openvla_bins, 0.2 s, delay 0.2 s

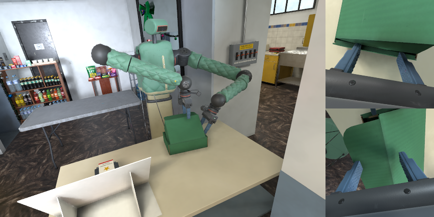R 154 38 1119, 11 92 38, 20 35 -91, 72. L 261 132 1130, -41 88 26, -21 -37 91, 70. Base. Camera 676, -10 -91 -39

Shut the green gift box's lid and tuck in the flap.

129 134 129 103 133 124 167 128 129 129 128 128 128 163 128 128 128
